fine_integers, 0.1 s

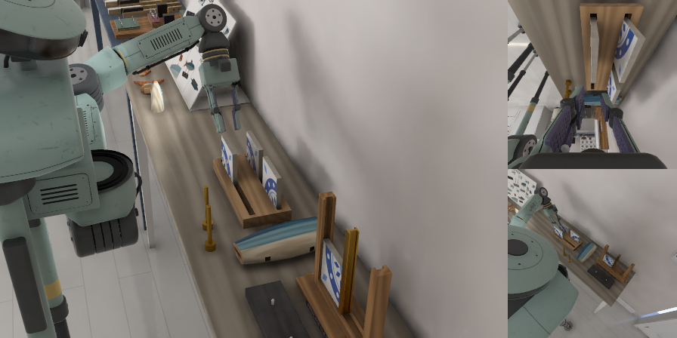R 555 359 174, 2 -56 -83, 100 1 2, 28. Base. Camera 209 -955 916, 25 80 -54, 95 -30 0
55542,35885,17393,18743,18761,-5562,2769,0,0,0

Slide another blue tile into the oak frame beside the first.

55905,40067,15793,18147,18298,-6544,2768,-23,22,0
